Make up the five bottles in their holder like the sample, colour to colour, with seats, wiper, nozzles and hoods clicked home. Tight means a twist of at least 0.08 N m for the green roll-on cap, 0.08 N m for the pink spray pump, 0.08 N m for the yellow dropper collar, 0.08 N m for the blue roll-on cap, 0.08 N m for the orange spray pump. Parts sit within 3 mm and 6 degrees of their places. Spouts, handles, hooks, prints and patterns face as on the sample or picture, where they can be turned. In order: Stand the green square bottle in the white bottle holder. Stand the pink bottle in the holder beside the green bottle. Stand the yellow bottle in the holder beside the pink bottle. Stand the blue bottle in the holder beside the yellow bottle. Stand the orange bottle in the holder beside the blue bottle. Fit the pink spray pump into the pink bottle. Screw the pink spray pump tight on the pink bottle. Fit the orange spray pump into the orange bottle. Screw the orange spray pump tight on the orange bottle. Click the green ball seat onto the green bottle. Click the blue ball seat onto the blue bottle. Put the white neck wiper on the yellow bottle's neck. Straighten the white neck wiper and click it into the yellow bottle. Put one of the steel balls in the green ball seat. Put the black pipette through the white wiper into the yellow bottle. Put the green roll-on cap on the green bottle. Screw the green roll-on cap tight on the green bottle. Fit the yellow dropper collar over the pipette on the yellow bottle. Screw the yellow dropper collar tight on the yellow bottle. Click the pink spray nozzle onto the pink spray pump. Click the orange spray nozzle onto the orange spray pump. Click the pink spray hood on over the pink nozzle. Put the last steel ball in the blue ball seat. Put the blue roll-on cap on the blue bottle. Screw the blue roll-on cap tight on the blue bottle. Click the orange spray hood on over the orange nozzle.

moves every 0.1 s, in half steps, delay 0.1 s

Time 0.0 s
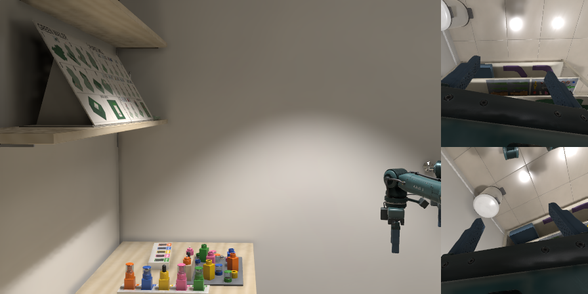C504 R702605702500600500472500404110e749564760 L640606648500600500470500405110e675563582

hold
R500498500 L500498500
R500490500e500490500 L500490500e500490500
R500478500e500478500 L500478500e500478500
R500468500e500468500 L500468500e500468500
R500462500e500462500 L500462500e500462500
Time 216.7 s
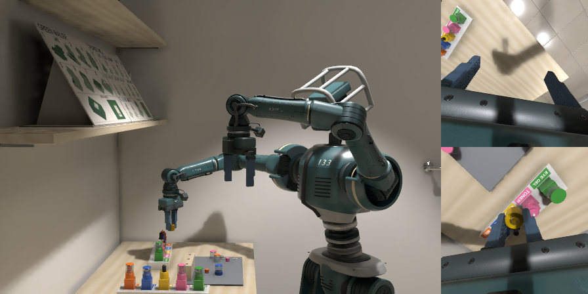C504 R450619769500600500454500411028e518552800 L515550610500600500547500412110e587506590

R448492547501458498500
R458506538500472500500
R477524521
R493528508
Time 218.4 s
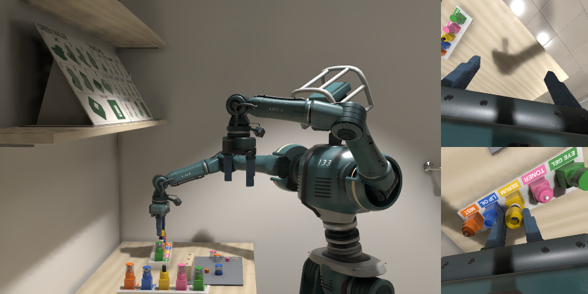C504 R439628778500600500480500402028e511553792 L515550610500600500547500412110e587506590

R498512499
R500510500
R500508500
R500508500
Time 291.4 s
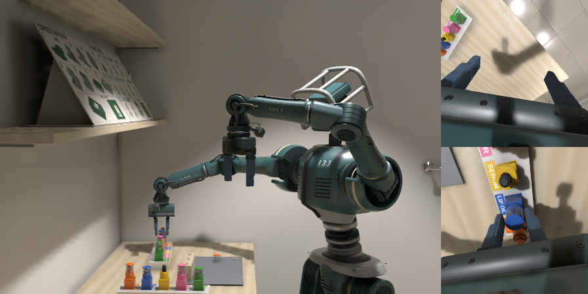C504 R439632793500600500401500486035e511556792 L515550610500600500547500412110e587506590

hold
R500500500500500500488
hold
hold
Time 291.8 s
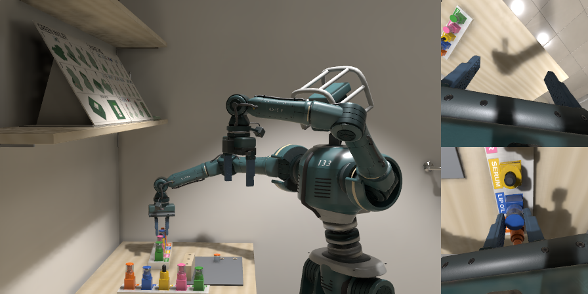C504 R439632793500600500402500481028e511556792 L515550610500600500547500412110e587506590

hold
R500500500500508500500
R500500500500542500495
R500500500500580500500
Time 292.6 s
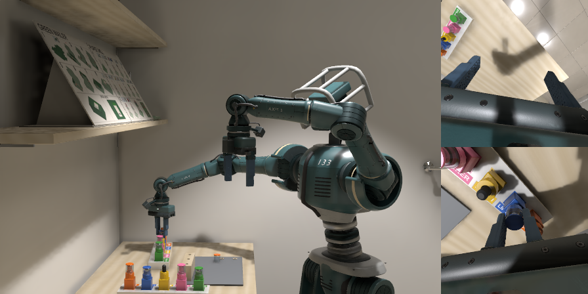C504 R439632793500600500417500556027e511556792 L515549610500600500547500412110e587506590

R500500500502600501500
R500502500502600501500
R499502502501602503500
R499502502501602503500
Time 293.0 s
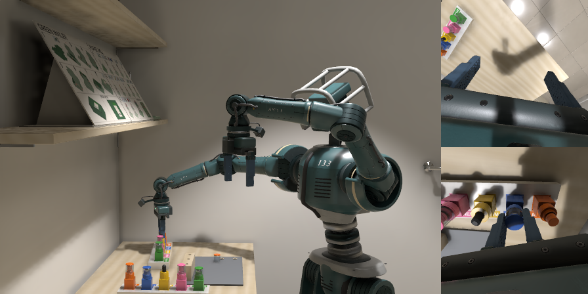C504 R439632793500600500479500598027e510555792 L515550610500600500547500412110e586507590

R499502502501600503500
R499502502502602501500
R499502502502602501500e499494497
R499502502502602501500
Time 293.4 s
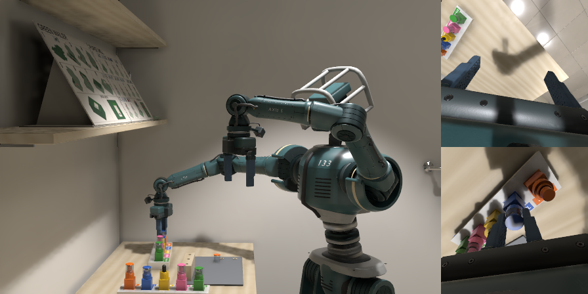C504 R438632793500600499553500585027e510556792 L515550610500600500547500412110e586507590

R499502502502600501500
R501502503502600501500
R501502503502600501500
R502502501502602501500
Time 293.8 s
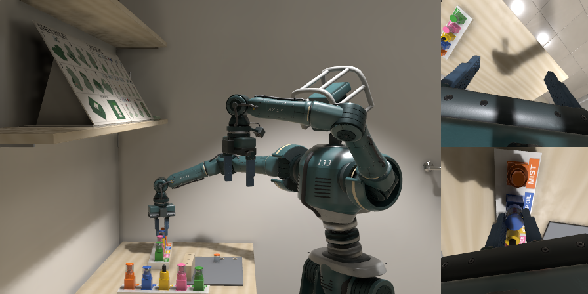C504 R438633793500600499597500526027e510555791 L515550610500600500547500412110e586506590

R500502500502602501500
R500502500502600501500e495492496 Le500502500
R500500500502600501500
R500500500502602501500
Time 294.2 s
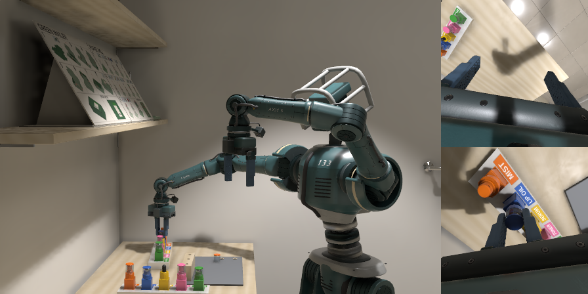C504 R439633793500600500588500452027e510554791 L515550610500600500547500412110e586506590

R500500500500602500500
R500500500500594500500
R500500500502560501500
hold
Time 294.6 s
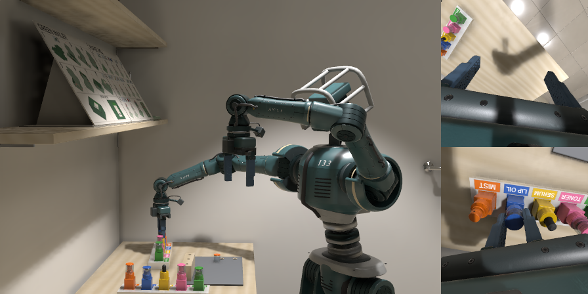C504 R438633793500600500536500407027e510554791 L515550610500600500547500412110e586507590

hold
R499500502500500500500
hold
R500500500500500500510
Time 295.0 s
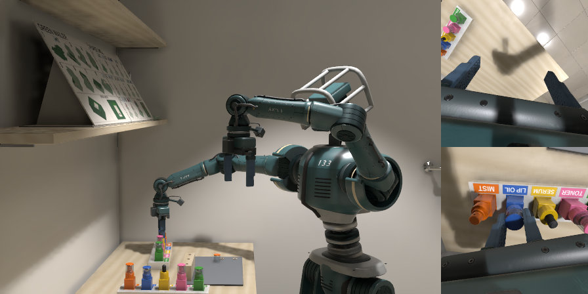C504 R438633793500600500532500405027e510554791 L515550610500600500547500412110e586507590

R500500500500500500508
hold
R500500500
R500500500500492500500
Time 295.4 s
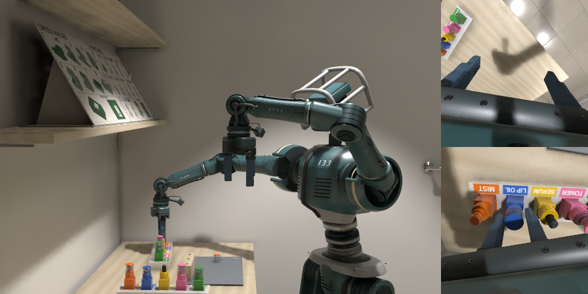C504 R439633793500600500532500405035e510554791 L515550610500600500547500412110e586507590

R500500500500454500500
R500500500500414500500
R500500500501394498500
R500500500501390498500
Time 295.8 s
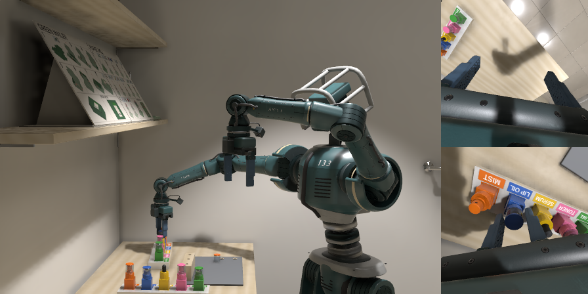C504 R439633793500600500569500428035e510554791 L515550610500600500547500412110e586507590

R500502500499390497500
R500500500499388497500e498496499
R500500500498388499500
R500500500498390499500
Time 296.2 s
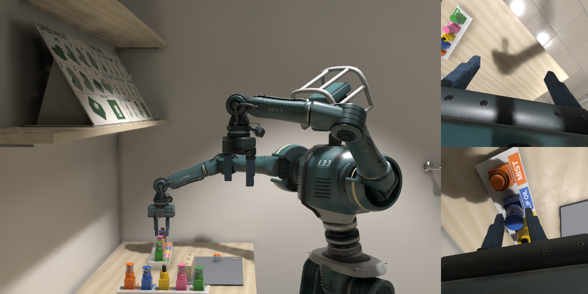C504 R439633793500600500600500503035e510555791 L515550610500600500547500412110e586507590

R501502503501390498500
R500500500501390498500
R500500500501390498500
R500500500498390499500
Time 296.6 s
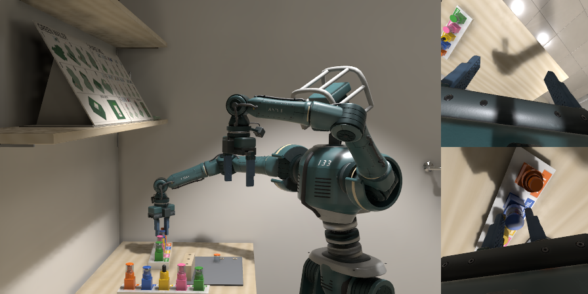C504 R439633793500600500566500575035e510555791 L515550610500600500547500412110e586507590

R500500500498390499500
R500500500499390497500
R498500499501390498500e494496498
R498500499501388498500
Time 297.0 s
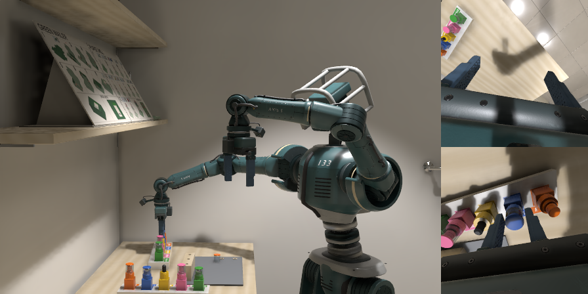C504 R439633793500600500489500599035e511556792 L515550610500600500547500412110e586507590

R500498500499388497500
R502500501499390497500
R500500500498390499500
R500500500499390497500
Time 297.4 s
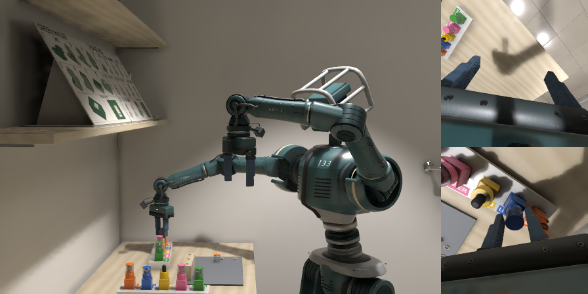C504 R439633793500600500419500559035e510556792 L515550610500600500547500412110e586507590

R500500500499390497500
R500500500498398499500
R500502500500436500500
hold
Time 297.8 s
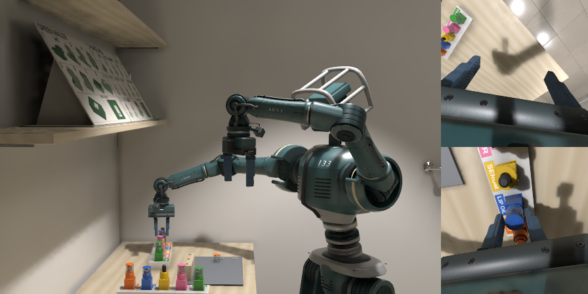C504 R439633793500600500401500487035e511557792 L515550610500600500547500412110e586507590

R498500499500496500500
R500498500500500500488
hold
hold
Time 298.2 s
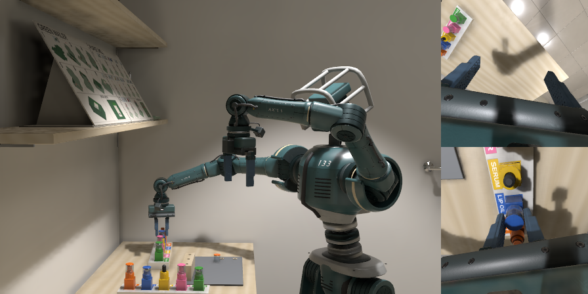C504 R439633793500600500402500482028e511557792 L515550610500600500547500412110e586507590

hold
R500500500500506500500
R500500500500542500495e499492497
R500500500500580500500
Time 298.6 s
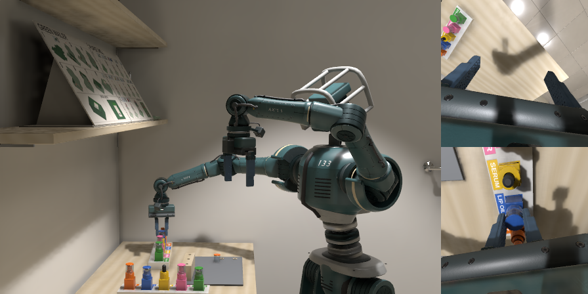C504 R438633793500600500401500488027e511557792 L515550610500600500547500412110e586507590

R500502500502598501500
R500502500502602501500
R502500501501602503500
R501502503501602503500
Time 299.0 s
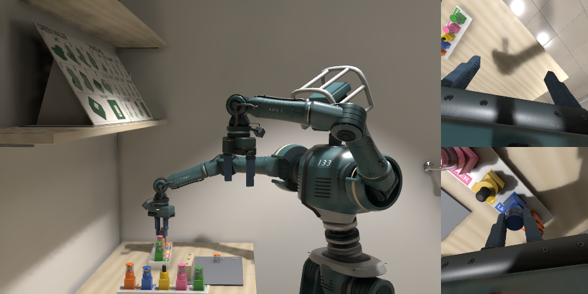C504 R438633793500600500418500557027e510556791 L515550610500600500547500412110e586506589

R499502502501600503500
R499502502502600501500
R500502500502602501500e496492499
R499502502501602503500
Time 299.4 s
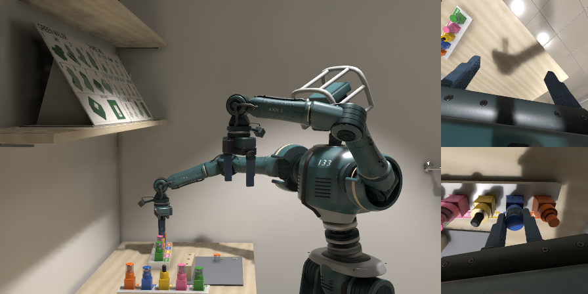C504 R438633793500600500480500598027e510556792 L515550610500600500547500412110e586506589

R499502502501602503500
R499502502502600501500
R499502502502600501500
R501502503502602501500
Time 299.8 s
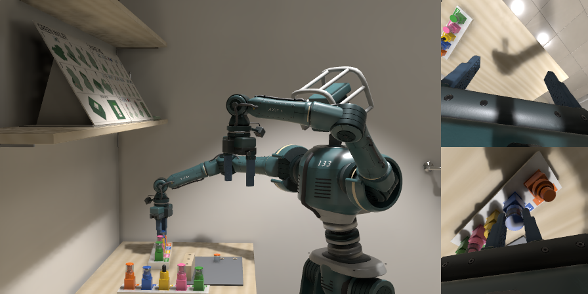C504 R438633793500600499553500585027e510555791 L515550610500600500547500412110e586507590

R501502503502600501500
R501502503502600501500
R502502501502602501500
R500502500502602501500e496490499
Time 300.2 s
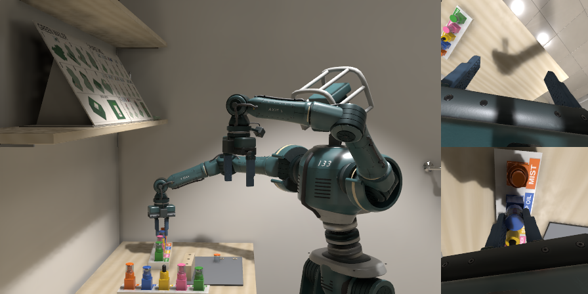C504 R438633793500600499597501526027e510555791 L515550610500600500547500412110e586507590

R499502502502602501500
R499502502503602499500
R500502500502602501500
R502502501502600501500
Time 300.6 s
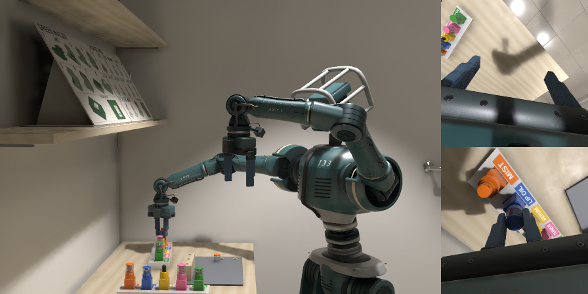C504 R438633793500600500587500451027e510554791 L515550610500600500547500412110e586507590

R502502501502600501500
R499502502500594500500
R499502502500560500500
hold
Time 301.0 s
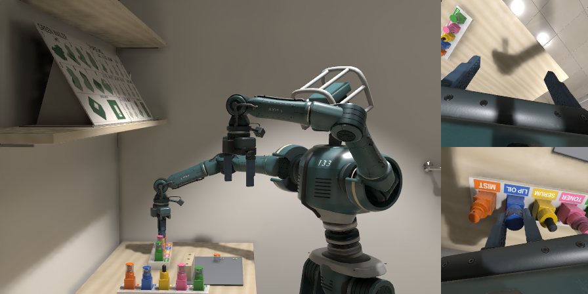C504 R438633793500600499536499407027e510554791 L515550610500600500547500412110e586507590

hold
hold
R500500500503500499510
R500500500503500499508
R500500500500500500500
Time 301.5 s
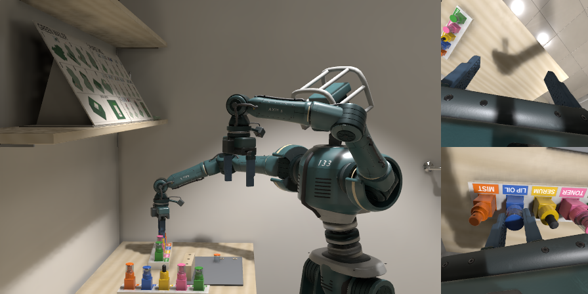C504 R439633793500600500532500405031e510554791 L515550610500600500547500412110e586507590

hold
R501500498500476500500
R501500498500432500500
R500500500499400497500
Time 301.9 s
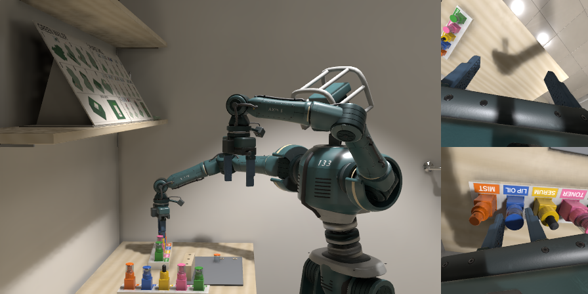C504 R439633793500600500538500408035e510554791 L515550610500600500547500412110e586507590

R499500502499390497500
R500500500499390497500e498496499
R500500500500388500500
R498500499500390500500
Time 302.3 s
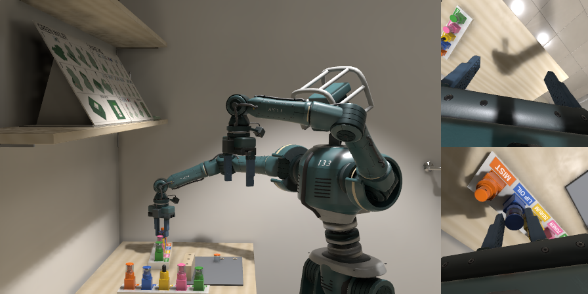C504 R439633793500600500592499461035e510555791 L515550610500600500547500412110e586507590

R500502500499390497500
R500500500499390497500
R500500500500390500500
R500500500500390500500
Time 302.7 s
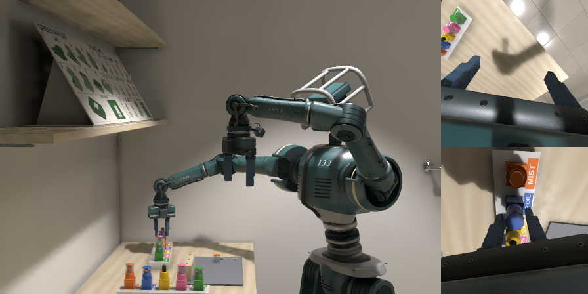C504 R438633793500600500591500542035e510555791 L515550610500600500547500412110e586507590

R500500500499390497500
R500500500499390497500
R500500500501390498500e500494500
R500500500501390498500
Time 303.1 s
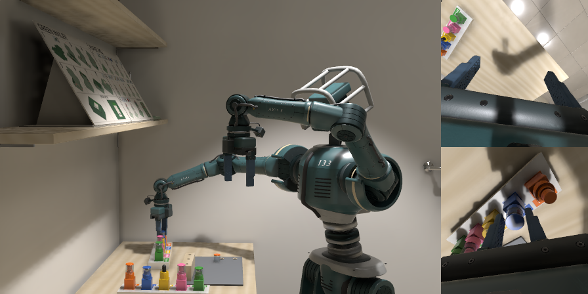C504 R439633793500600500530500595035e510556792 L515550610500600500547500412110e586507590

R498500499498390499500
R500500500499390497500
R499500502499390497500
R500500500499390497500
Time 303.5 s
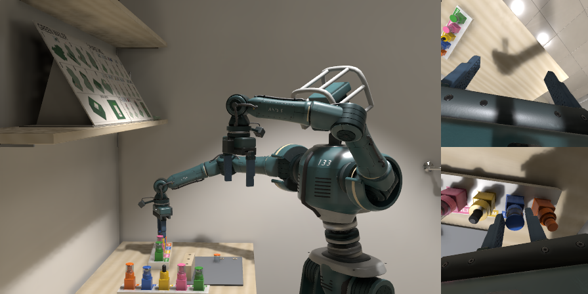C504 R439633793500600500450500587035e510556791 L515550610500600500547500412110e586506589

R502500501498390499500
R500500500498388499500
R500500500501390498500
R501500498501414498500
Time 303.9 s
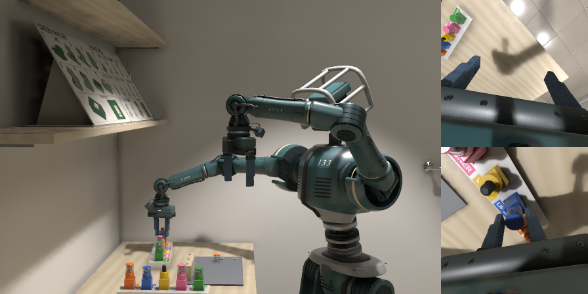C504 R439633793500600500403500522035e511557792 L515550610500600500547500412110e586506589

R500500500500458500500
hold
hold
R500500500500500500488
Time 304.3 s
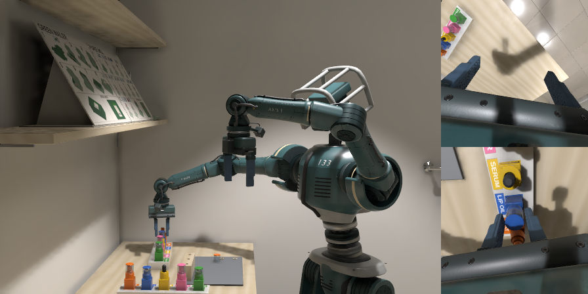C504 R439633793500600500401500483035e511557792 L515550610500600500547500412110e586506589

hold
hold
hold
hold
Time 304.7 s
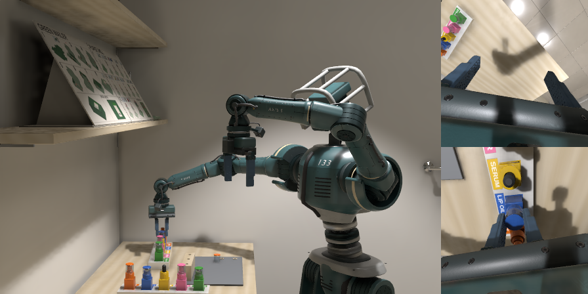C504 R439633793500600500401500483028e511557792 L515550610500600500547500412110e586506589

R500500500500500500495
R500500500500524500500
R500500500500566500500e497490497
R500500500500596500500
R500500500502606501500
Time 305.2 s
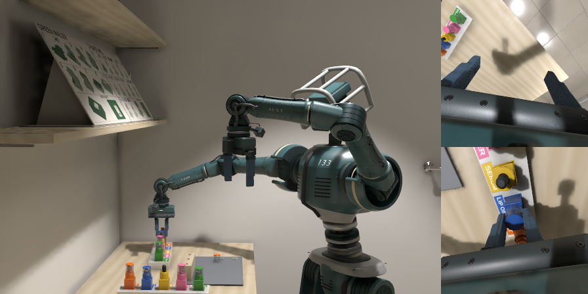C504 R439633793500600500400500505027e510556792 L515550610500600500547500412110e586506589

R500502500501606503500
R500500500501608503500
R500500500501608503500
R500502500501606503500
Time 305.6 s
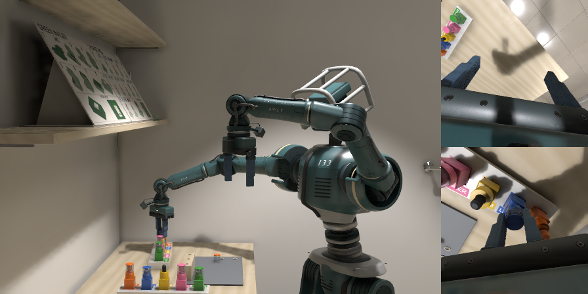C504 R439633793500600500434500575027e510556791 L515550610500600500547500412110e586506589

R499502502501606503500
R499502502501606503500
R499502502502606501500e497494497
R499502502502608501500
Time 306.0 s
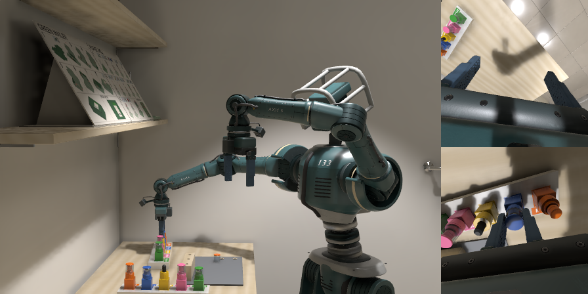C504 R439633793500600500508500600027e510556792 L515550610500600500547500412110e586506589

R499502502502608501500
R499502502501606503500
R501502503501606503500
R501500503502606501500
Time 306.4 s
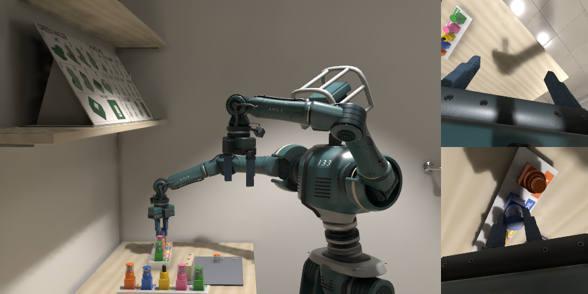C504 R438634793500600499577501564027e510555791 L515550610500600500547500412110e586506589

R500500500502606501500
R500502500502608501500e496492494 Le500502500
R500500500502608501500
R500500500502606501500
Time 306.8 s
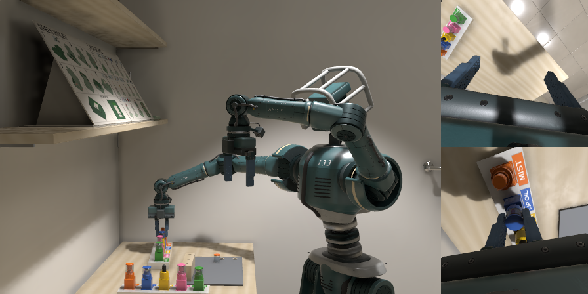C504 R439634793500600500599500489027e510555791 L515550610500600500547500412110e586507589

R500502500502598501500
R500502500500580500500
R500500500500566500500
R500500500502556501500
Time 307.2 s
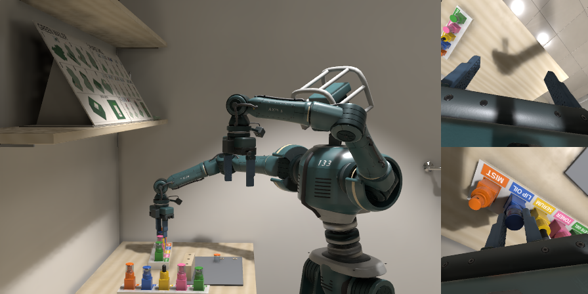C504 R439634793500600500568500427027e510554791 L515550610500600500547500412110e586507589

R500500500502548501500
R500500500499542502500
R500500500499532502500
hold
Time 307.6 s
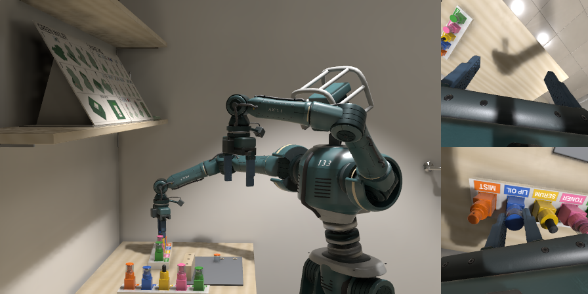C504 R439634793500600500537500407028e510554791 L515550610500600500547500412110e586507589

hold
hold
R496500499500502500510
hold
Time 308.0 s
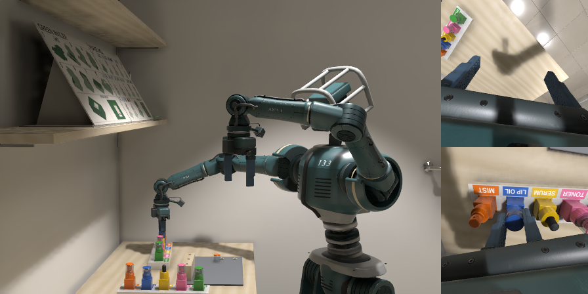C504 R439634793500600500532500405027e510554791 L515550610500600500547500412110e586507589

hold
hold
R502484501
R502452501
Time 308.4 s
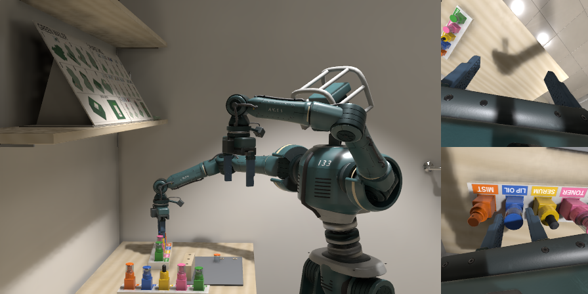C504 R438634793500600500531500405037e509554790 L515550610500600500547500412110e586507589

R521440489500494500504
R556454470500482500500
R581480456500468500500
R591504451498456499500
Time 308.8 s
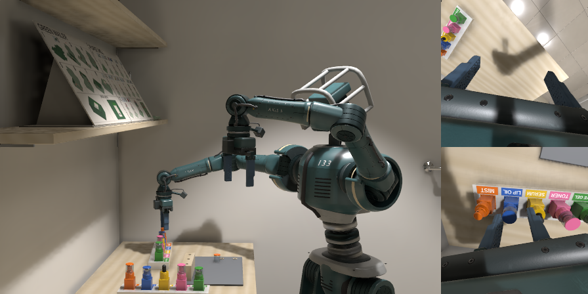C504 R444624790500600500537500407041e517552798 L515550610500600500547500412110e586507589

R594518450499448497500
R594524448499444497500
R597526447499442497500
R598526449498444499500
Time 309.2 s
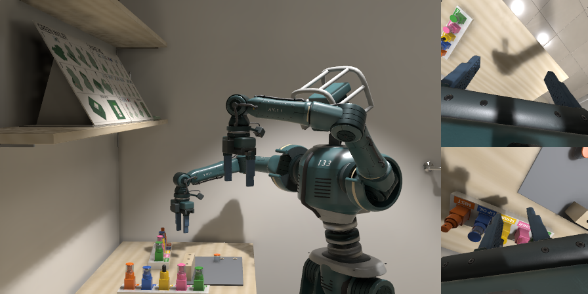C504 R464626779500600500568500427041e532556809 L515550610500600500547500412110e586507589

R596526449498444499500
R594526448499444497500e545512517
R589528452499450497500e534510511
R576532458501464498500e522502508
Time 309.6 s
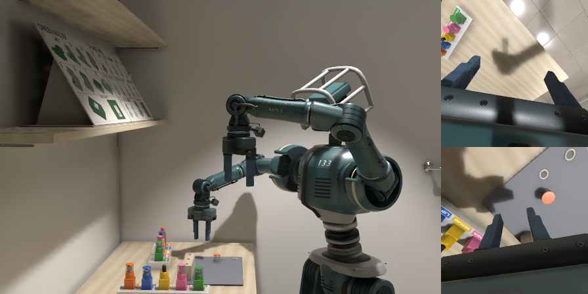C504 R485632768500600500592501461041e543559813 L515550610500600500547500412110e586507590

R558536471500478500500e510502502
R534538483e498496499
R514530492e490490498
R503514497499500497500
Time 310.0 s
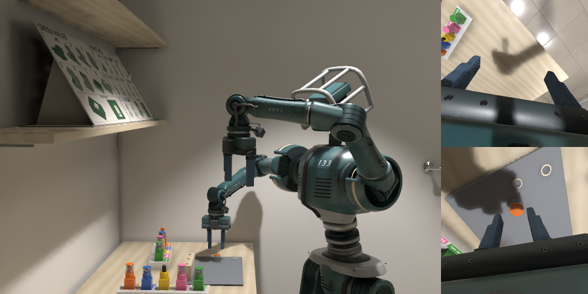C504 R498639761499600500598501479041e546560814 L515550610500600500547500412110e586507589

hold
R500498500500500500500
hold
hold
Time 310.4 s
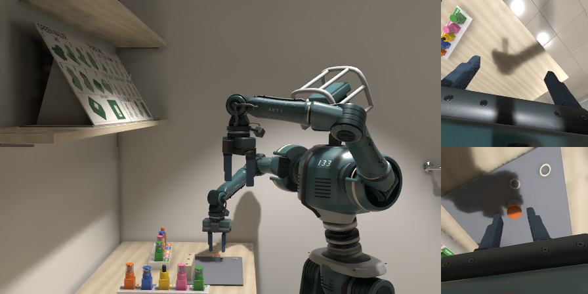C504 R498641761500600500598500479041e545559814 L515550610500600500547500412110e586507589

R499522502
R499542502e475490493
R499540502e473488492
R500528500e479492492
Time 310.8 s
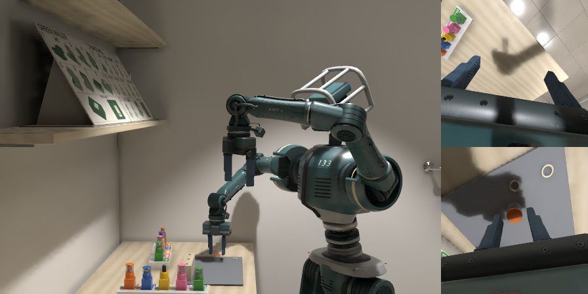C504 R498645761500600500598500479041e542558813 L515550610500600500547500412110e586507589

R500514500
hold
hold
R502500501500500500460
hold
